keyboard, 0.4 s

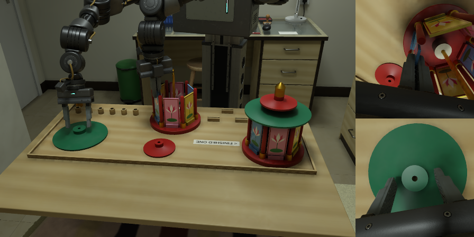R -361 544 944, 0 94 -35, -100 0 -2, 62. L -90 462 997, 0 100 0, 93 0 38, 3. Base. Camera 595, -2 49 87, 100 4 0

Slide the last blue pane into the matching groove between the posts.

R> f8 L> f9 s1 x3
